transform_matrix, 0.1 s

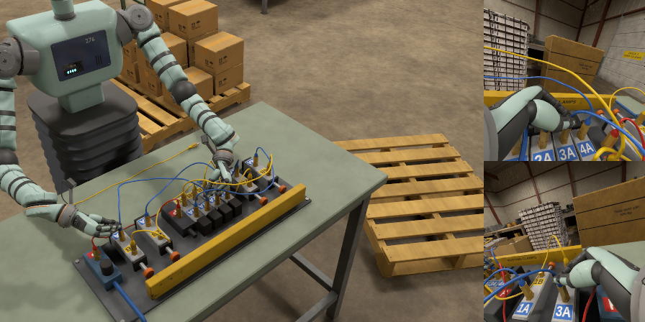R 580 -208 106, 17 85 -50, 98 -18 2, 0, tips 17 37 105, 14 43 105, 5 38 53. L 647 57 107, 4 -86 -51, -100 -5 -1, 0, tips 14 -32 105, 15 -40 105, 5 -38 52. Base. Camera 1435 -538 1036, -57 53 -63, 67 75 2
right matrix: 0.076 0.983 0.166 0.580 0.498 -0.182 0.848 -0.208 0.864 0.019 -0.504 0.106; gripper: 0.000; thumb: 0.017 0.037 0.105; index: 0.014 0.043 0.105; middle: 0.005 0.038 0.053
left matrix: 0.014 -0.999 0.045 0.647 -0.512 -0.045 -0.858 0.057 0.859 -0.011 -0.512 0.107; gripper: 0.000; thumb: 0.014 -0.032 0.105; index: 0.015 -0.040 0.105; middle: 0.005 -0.038 0.052
base: 0.000 0.000 0.000

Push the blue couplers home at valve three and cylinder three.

right matrix: 0.086 0.984 0.158 0.580 0.502 -0.180 0.846 -0.208 0.860 0.007 -0.510 0.096; thumb: 0.015 0.056 0.097; index: 0.018 0.024 0.096; middle: 0.005 0.037 0.054
left matrix: 0.022 -0.999 0.039 0.647 -0.516 -0.045 -0.856 0.058 0.857 -0.002 -0.516 0.096; thumb: 0.015 -0.056 0.095; index: 0.018 -0.020 0.094; middle: 0.005 -0.038 0.053
